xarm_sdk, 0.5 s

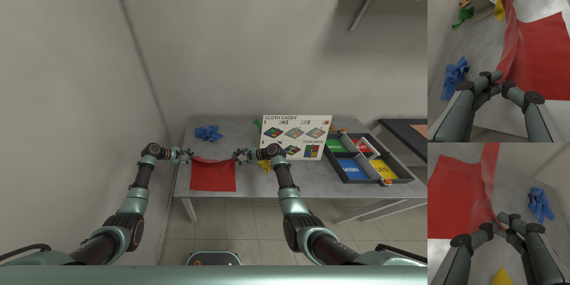R 609 -126 937, 35 67 -65, 88 0 47, 0, tips 0 -6 146, 12 6 148, -12 1 146. L 611 127 939, 35 -67 -65, -88 0 -48, 0, tips 0 2 145, 12 -2 147, -12 -1 145. Base. Head 0 49. Camera 133 0 1610, 66 0 -75, 0 -100 0
right.set_servo_cartesian([609.2, -125.7, 936.8, 143.9, -36.4, 113.2])
right.set_gripper_position(0)
right.move_thumb(0.0, -6.2, 146.0)
right.move_index(11.5, 6.3, 148.0)
right.move_middle(-11.5, 0.8, 146.3)
left.set_servo_cartesian([610.6, 127.1, 938.8, -143.4, -36.2, -113.9])
left.set_gripper_position(0)
left.move_thumb(0.0, 1.8, 144.8)
left.move_index(11.5, -2.2, 147.0)
left.move_middle(-11.5, -1.1, 144.9)
base.move(0.0, 0.0, 0.0)
head.move(0.0, 48.6)

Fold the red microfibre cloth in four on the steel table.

right.set_servo_cartesian([618.6, -125.8, 932.4, 142.1, -35.6, 114.1])
right.move_thumb(0.0, 17.0, 132.9)
right.move_index(11.5, -14.8, 137.1)
right.move_middle(-11.5, -14.8, 137.7)
left.set_servo_cartesian([620.9, 127.5, 933.7, -142.3, -35.5, -114.5])
left.move_thumb(0.0, -17.6, 133.4)
left.move_index(11.5, 15.3, 137.8)
left.move_middle(-11.5, 10.6, 139.0)
